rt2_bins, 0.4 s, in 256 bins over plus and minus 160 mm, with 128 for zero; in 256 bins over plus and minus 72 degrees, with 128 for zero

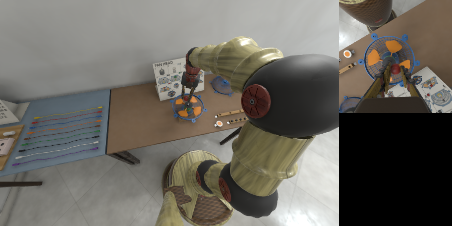R 493 1 209, 1 2 -100, 38 92 2, 30. Base. Camera 42 181 791, 51 -8 -86, -15 -99 0

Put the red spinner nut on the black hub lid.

0 123 114 108 128 128 129 255 128 128 128
